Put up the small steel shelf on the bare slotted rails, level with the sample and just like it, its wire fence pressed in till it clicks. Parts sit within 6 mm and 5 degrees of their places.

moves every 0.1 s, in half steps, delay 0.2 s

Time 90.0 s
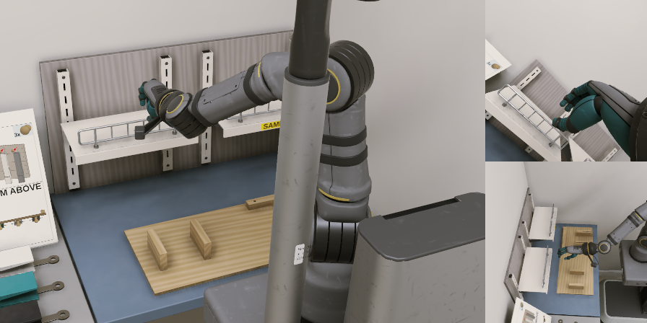C532 R458665563475579556467439572024t513521605i518557605m504558605e537606482

done
